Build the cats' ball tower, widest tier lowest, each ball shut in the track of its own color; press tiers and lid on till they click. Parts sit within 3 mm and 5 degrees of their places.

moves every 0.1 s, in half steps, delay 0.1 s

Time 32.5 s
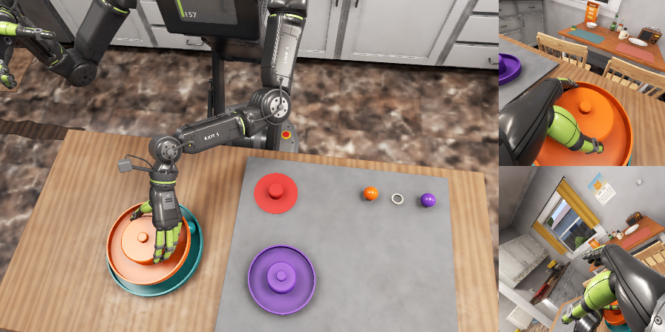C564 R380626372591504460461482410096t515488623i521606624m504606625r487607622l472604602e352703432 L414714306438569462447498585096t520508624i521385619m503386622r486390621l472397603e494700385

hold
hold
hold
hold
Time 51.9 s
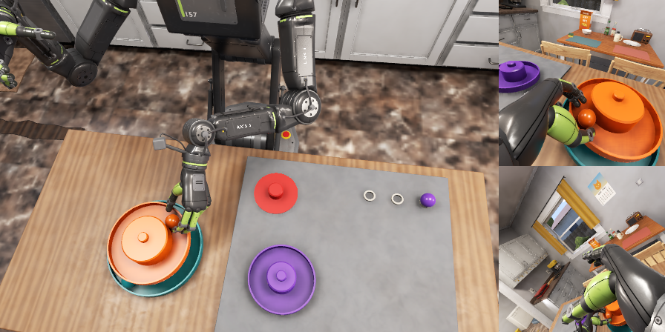C564 R380626372591504460461482410096t515488623i521606624m504606625r487607622l472604602e352703432 L431714318439570463454507589046t515484624i523423625m507422625r490459566l479460559e514709390

L555450481500486502500
L580462470500480504500e536484492
L594478463500476506500e542488496
L600486460498476506500
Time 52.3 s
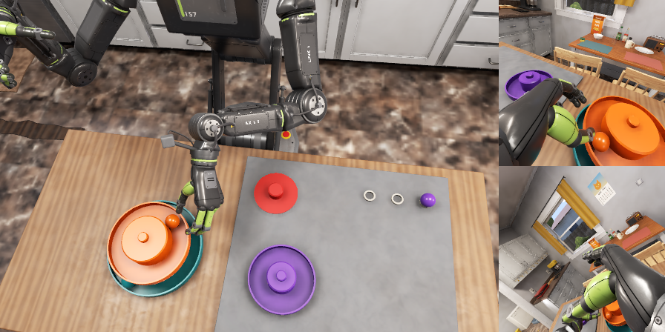C564 R380626372592504460461482410096t515488623i521606624m504606625r487607622l472604602e352703432 L444706312443569456444506582046t515484624i523423625m507422625r490460566l479460559e517706388

L600490460500474504500
L600492460500474504500
L600494460500474506500e534492502
L598494461498474506500e534490502
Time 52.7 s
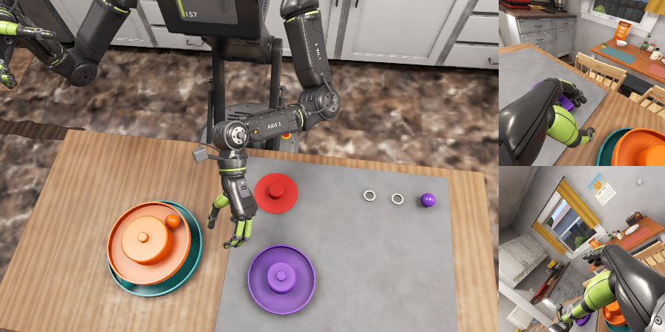C564 R380626372592504460461482410096t515488623i521606624m504606625r487607622l472604602e352703432 L465704302449567446429503571046t515484624i523423625m507422625r490460566l479460559e526705389

L598494461498474504500e528490500
L596502463500476504500e524492503
L588510467500476504500e520494503
L565520476500482504500
